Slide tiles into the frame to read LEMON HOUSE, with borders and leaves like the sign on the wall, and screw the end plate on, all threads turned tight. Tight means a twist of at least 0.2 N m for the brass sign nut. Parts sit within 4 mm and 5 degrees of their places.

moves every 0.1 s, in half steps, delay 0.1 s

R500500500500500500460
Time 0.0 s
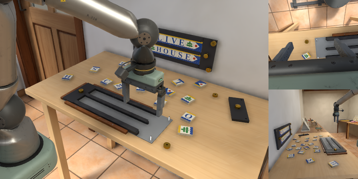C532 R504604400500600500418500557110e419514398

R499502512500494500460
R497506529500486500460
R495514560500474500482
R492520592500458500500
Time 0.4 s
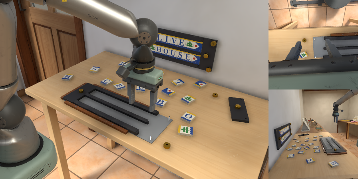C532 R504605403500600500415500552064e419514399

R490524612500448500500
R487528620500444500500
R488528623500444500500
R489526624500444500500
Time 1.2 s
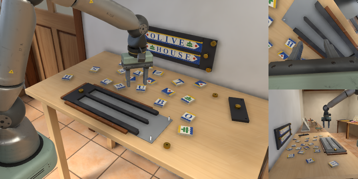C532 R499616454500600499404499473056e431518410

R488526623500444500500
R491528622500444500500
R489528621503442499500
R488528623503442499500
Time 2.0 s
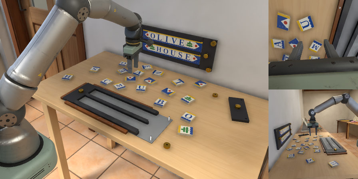C532 R493629513500600499466499406056e450538437

R490544610501450498500
R493568588501460498500
R496568555500474500500
R498556523500490500500
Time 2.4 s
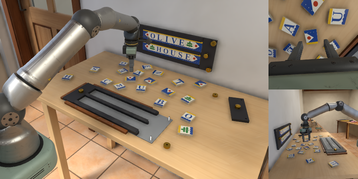C532 R491641535500600499500499400056e455556454

R501532506503498499500
R502512501
hold
hold
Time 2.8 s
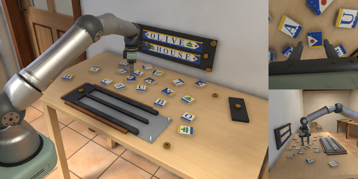C532 R491647536500600500503500400056e456561457

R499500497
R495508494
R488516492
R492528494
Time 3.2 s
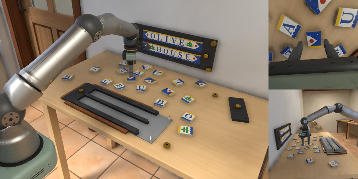C532 R490648536500600500503500400056e456561457

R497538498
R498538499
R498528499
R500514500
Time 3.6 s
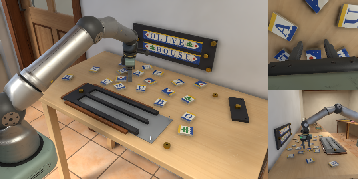C532 R489655535500600500503500400056e457562457

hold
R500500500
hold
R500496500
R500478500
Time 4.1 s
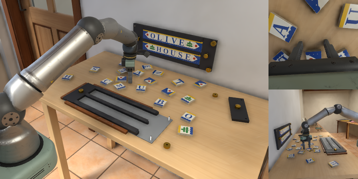C532 R489656535500600500503500400056e457563458

R496462499
R474466499
R451478500
R443488502
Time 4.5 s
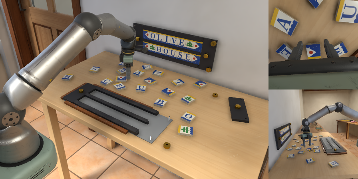C532 R485650535500600500503500400056e455559456

R451496500
R474500499
R491500499500498500500
hold
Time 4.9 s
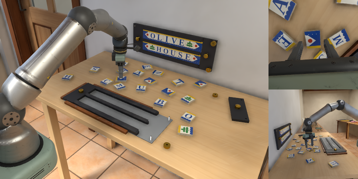C532 R477649535500600500503500400056e451554456

hold
R499516502500500500495
R499530502
R500536500
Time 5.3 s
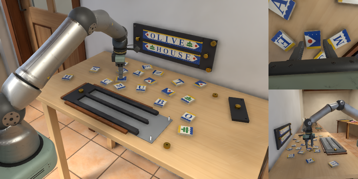C532 R477651535500600500503500400051e452554456

R500530500500502500500
R500518500
hold
hold
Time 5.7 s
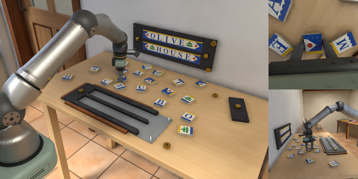C532 R477657535500600500503500400051e452557458

hold
R500500500500500500460
R500500500500500500460
R500500500500500500460
R500500500500500500490
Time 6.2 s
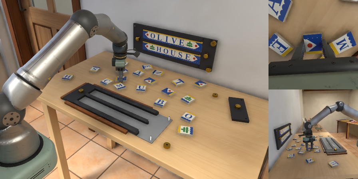C532 R477657535500600500503500400044e453557458

R500498500500500500490
R500482500500500500490
R501462498500502500500
R509440484500512500500
R518430464498524499500
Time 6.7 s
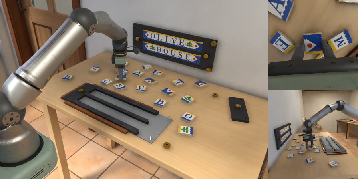C532 R477651534500600500501500400044e452555457

R535448432500546500500
R549478405499568502500
R555494392499576502500
R555498389500578500500
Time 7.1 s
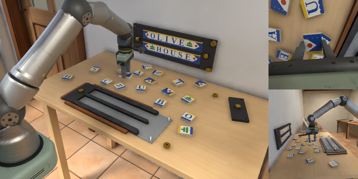C532 R486642518500600500461500408044e450544446

R556498388500580500500
R559498387499578502500
R557500389499578502500
R556500388500578500500
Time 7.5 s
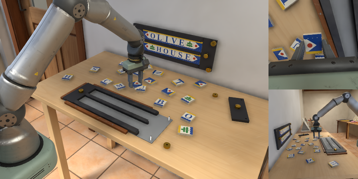C532 R499642493500600500415500448044e449536434

R556498388498578499500
R557500389498578499500
R557500389499578502500
R556500391500576500500
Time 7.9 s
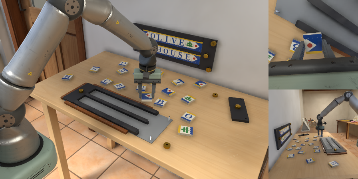C532 R511642467500600500400500507044e449532426

R551510402500568500500
R540520421500558500500
R526530452498536499500
R510534478498514499500
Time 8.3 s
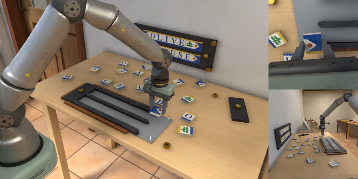C532 R522645448500600500415500553044e453533421

R502522494
R500506500500500500500
hold
hold
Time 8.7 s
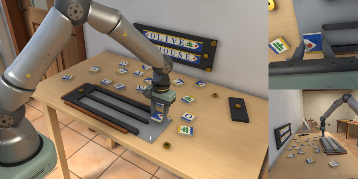C532 R522648446500600500417500556044e455535421

R500516500
R500532500
R502532501
R500524500
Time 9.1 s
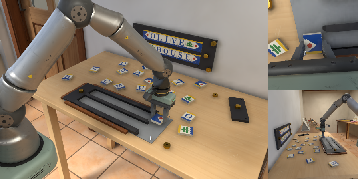C532 R523653446500600500417500556044e457536422

hold
R500504500
hold
hold
R483500510500500500512
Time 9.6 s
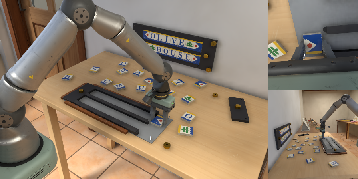C532 R522655446500600500417500556044e458538423

R467500523
R453500533
R446500536
R451498532
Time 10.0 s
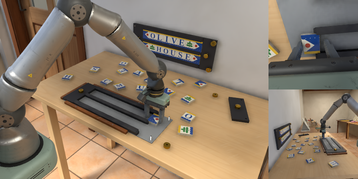C532 R516656451500600500417500556056e455535425

R463500525
R480500515
hold
hold
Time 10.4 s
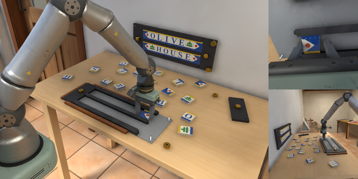C532 R508655456500600500417500556056e450533427

hold
R500482500
R502462501500498500500
R510444514499486502500
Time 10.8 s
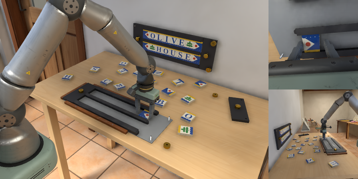C532 R508653456500600500417500556056e450532427

R520436531495468504500
R535456556489442505500
R547482576485418504500
R556498588482406502500
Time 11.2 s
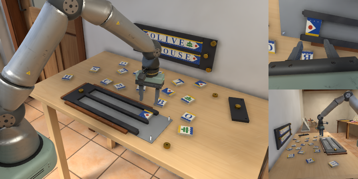C532 R514642465499600494403500525056e449532427

R557500590482404497500
R557502590483404496500
R557502590484404491500
R558502589486404488500
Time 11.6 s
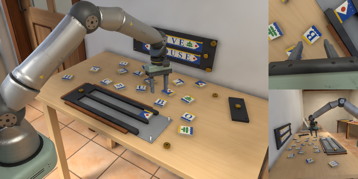C532 R525641483507598483408500461056e458546439

R557500590487402486500
R558502591491402484500
R558502591495402482500
R558500591499404480500
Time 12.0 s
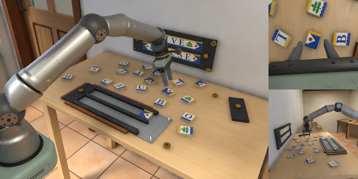C532 R539642506531595489469499405056e462558448

R557502590501406481500
R552508580504414483500
R542516566507428486500
R526524540506456492500
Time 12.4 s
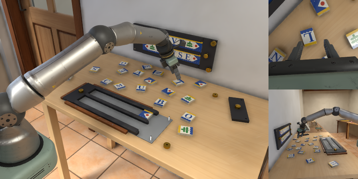C532 R550643524541590515536499407056e468568449

R514532519503480495500
R504522508
hold
R500500500
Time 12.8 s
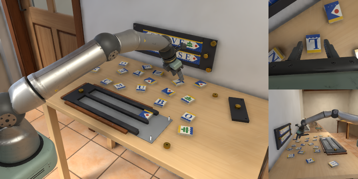C532 R553648528541588523549500413056e472574448

hold
hold
hold
R500514500
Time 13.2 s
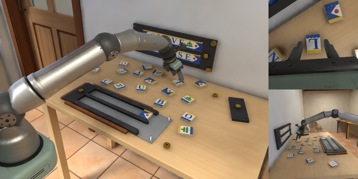C532 R553648528541588523549500413056e472574448

R498528499
R497536501
R499530502
R500520500
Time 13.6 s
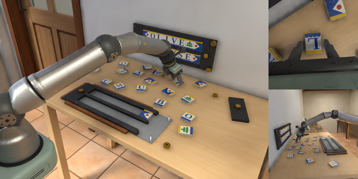C532 R553654528541588523549500413056e472576449

hold
hold
hold
R500500500500500500460
R500500500500500500460
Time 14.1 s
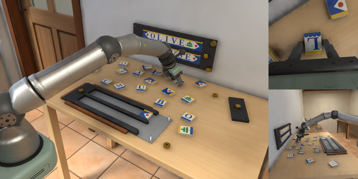C532 R553655528541588523549500413056e472577449

R500500500500500500460
R500500500500500500490
R500496500500500500490
R500482500500500500490
